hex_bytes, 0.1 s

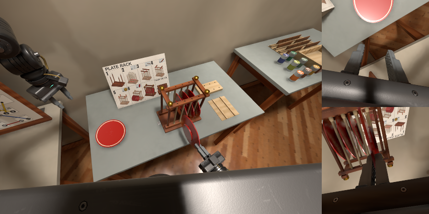R 185 650 202, -52 9 85, -85 -2 -52, 4. L -412 448 330, 0 100 0, -38 0 -92, 40. Base. Head -4 56. Camera 1580, 0 83 56, 100 0 0

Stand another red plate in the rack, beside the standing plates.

8177FB83C80E7FD808FEB800800800800800800A1D800800800800800
